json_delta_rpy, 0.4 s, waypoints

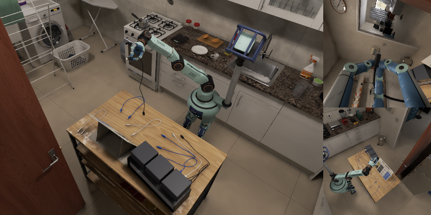R 618 -278 728, 92 40 -5, -14 20 -97, 6, tips 0 -14 146, 9 6 145, -3 8 143. Base. Camera 1499 601 1574, -57 -40 -72, -62 78 6

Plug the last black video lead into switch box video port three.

{"arm": {"grip": 0.00, "thumb": {"thumb_x": 0.0, "thumb_y": 18.0, "thumb_z": -10.0}, "index": {"index_x": -17.0, "index_y": -11.0, "index_z": -12.0}, "middle": {"middle_x": 11.0, "middle_y": -13.0, "middle_z": -10.0}}, "base": {"forward": 0.1, "left": 0.0, "turn_left": 0.0}}
